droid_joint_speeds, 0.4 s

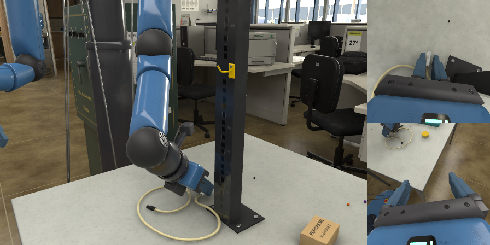R joints 15 -5 105 52 -83 96, 488 -142 144, 42 70 -58, 90 -41 16, 94. L joints 3 31 38 -31 -104 -42, 456 348 22, -55 48 -68, 66 75 0, 19. Torso joints 715. Base. Camera 1086 327 391, -95 -4 -32, -3 100 -2

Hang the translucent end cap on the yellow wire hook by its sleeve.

[-0.01, 0.00, -0.01, 0.00, 0.01, 0.01, 0.00, 0.00, 0.07, -0.17, 0.01, 0.08, 0.05, 0.80, 0.000, 0.000, 0.000, 0.000]
